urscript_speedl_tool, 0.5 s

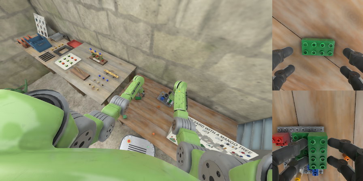R 335 809 385, 2 100 0, -62 1 -78, 33, tips 18 -24 145, 18 25 145, -18 25 145, -18 -23 145. L 21 854 476, 0 100 0, -100 0 -8, 86, tips 19 51 147, 18 -51 147, -18 -50 147, -18 51 147. Base. Camera 897, 0 85 53, 100 0 0

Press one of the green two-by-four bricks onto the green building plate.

speedl(in_tool([0.000, -0.001, -0.037, -0.01, -0.02, 0.02]), a=5) # right
rq_move(192) # right
set_thumb([0.000, 0.002, 0.001]) # right
set_index([0.000, -0.002, 0.000]) # right
set_middle([0.000, 0.000, 0.000]) # right
set_ring([0.000, -0.004, 0.002]) # right
speedl(in_tool([0.000, 0.000, 0.000, 0.00, 0.00, 0.00]), a=5) # left
rq_move(81) # left
set_thumb([0.000, 0.000, 0.000]) # left
set_index([0.000, 0.000, 0.000]) # left
set_middle([0.000, 0.000, 0.000]) # left
set_ring([0.000, 0.000, 0.000]) # left
set_base([0.000, 0.000, 0.000])
